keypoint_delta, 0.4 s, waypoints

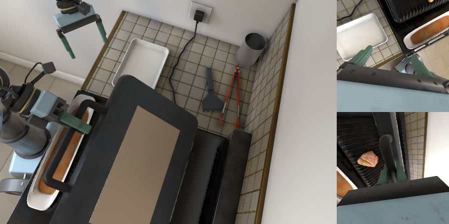R -156 601 209, 76 60 -24, 57 -80 -19, 19. L -201 712 528, 28 85 -44, -83 -1 -55, 106. Camera 883, 7 92 40, 100 -8 0

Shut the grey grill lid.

R499506501505491498486520504 L500500500
